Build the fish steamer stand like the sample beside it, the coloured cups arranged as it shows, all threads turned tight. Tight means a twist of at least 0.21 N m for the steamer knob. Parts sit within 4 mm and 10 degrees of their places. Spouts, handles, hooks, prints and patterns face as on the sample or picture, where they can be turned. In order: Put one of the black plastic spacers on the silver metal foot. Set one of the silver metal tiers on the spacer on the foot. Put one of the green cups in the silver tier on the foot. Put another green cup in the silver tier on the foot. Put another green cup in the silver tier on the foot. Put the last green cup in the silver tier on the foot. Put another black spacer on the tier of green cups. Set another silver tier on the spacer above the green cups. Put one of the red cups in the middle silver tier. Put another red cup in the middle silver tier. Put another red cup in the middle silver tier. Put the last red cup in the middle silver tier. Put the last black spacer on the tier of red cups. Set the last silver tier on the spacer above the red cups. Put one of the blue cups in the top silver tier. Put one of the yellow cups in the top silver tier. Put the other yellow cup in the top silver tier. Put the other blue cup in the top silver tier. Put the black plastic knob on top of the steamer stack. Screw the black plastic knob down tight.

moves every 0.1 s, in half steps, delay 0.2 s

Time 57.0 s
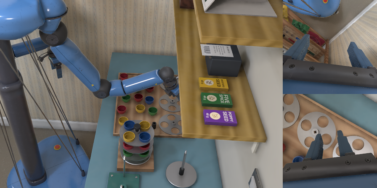C541 R564786579538587531564500423037e465753550 L385808648500600500449500586094e313748613

R500520607500494500500
R500520607501494498500
R499520604501494498500
R499518604500494500500
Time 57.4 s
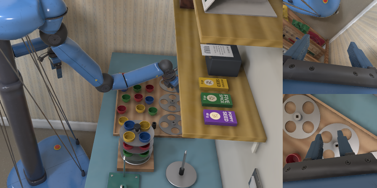C541 R564791602536587533567500426037e467751559 L385808648500600500449500586094e313748613

R500518602502494501500
R498518596
R498514575501496498500
R499508550
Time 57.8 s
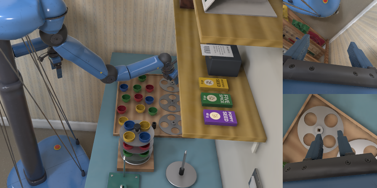C541 R564796625535587535570500429037e471745569 L385808648500600500449500586094e313748613

R499504525
hold
hold
R501498498
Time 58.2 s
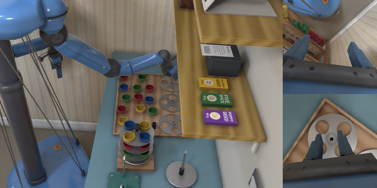C541 R564798635535587535571500430037e474741575 L385808648500600500449500586094e313748613

hold
hold
R502520501
R504540501
R502546501
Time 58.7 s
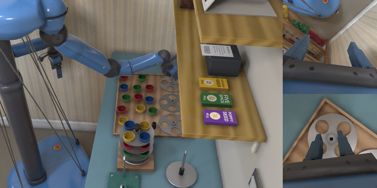C541 R564798635535587535571500430037e474741575 L385808648500600500449500586094e313748613

R500538500
R498522499
R500506500
hold
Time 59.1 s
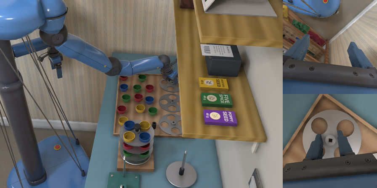C541 R564807635535587535571500430037e475739576 L385808648500600500449500586094e313748613

R500498500500500500480
hold
hold
hold
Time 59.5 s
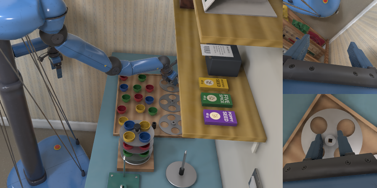C541 R564808635535587535571500430037e476738577 L385808648500600500449500586094e313748613

hold
hold
R500496500
R498476499
R500454492500502500500
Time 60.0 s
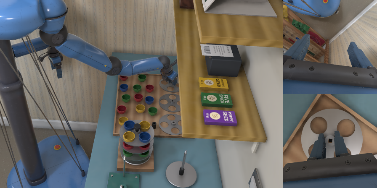C541 R564808635535587535571500430024e476738577 L385808648500600500449500586094e313748613

R500448460
R498450424500502500500
R499460403502504501500
R499468397
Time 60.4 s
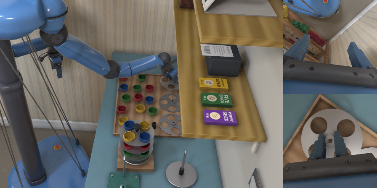C541 R564799629535587535570500429024e473742574 L385808648500600500449500586094e313748613

R499474395500504500500
R501474396
R499474397497504501500
R499474397499504502500
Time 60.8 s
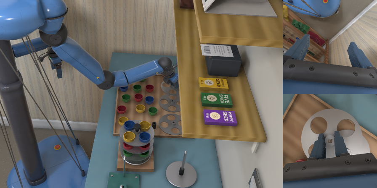C541 R564792606536587534568500427024e468750562 L385808648500600500448500586094e313748613

R499474395500504500500
R499474395500504500500
R501474396500504500500
R499474397500504500500
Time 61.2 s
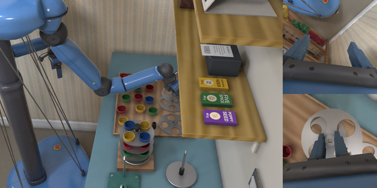C541 R564786584537587533566500425024e465753553 L385808648500600500449500586094e313748613

R499474397500504500500
R499472397
R499472397498504499500
R499474397
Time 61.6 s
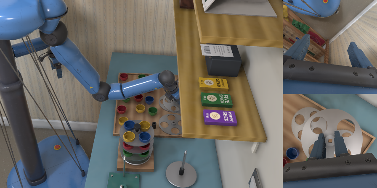C541 R564780560538587532564500423024e465753545 L385808648500600500449500586094e313748613

R500472398500504500500
R500472398500504500500
R498474399500504500500
R498472399500504500500
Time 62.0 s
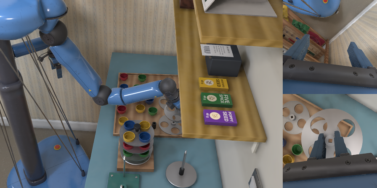C541 R563774537539587531562500422024e467752536 L385808648500600500449500586094e313748613

R499472397500504500500
R499472395500504500500
R498474399500504500500
R499474397498504499500
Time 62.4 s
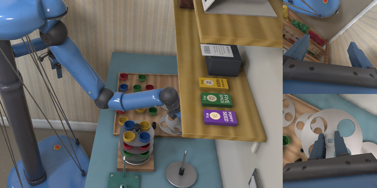C541 R563769514540587530560500420024e470748525 L385808648500600500449500586094e313748613

R497476396
R497480396500504500500
R498490399
R498498405
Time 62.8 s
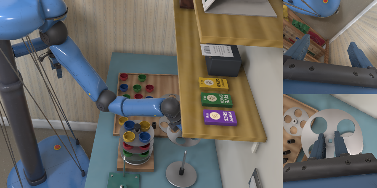C541 R563763491541587529558500419024e474741514 L385808648500600500449500586094e313748613

R498504424
R499506449
R499504477
hold
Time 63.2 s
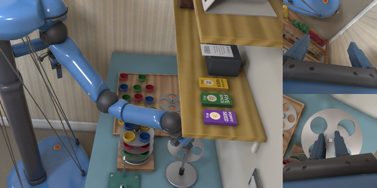C541 R563764472541587529557500418024e476732503 L385808648500600500449500586094e313748613

hold
hold
hold
R500502500
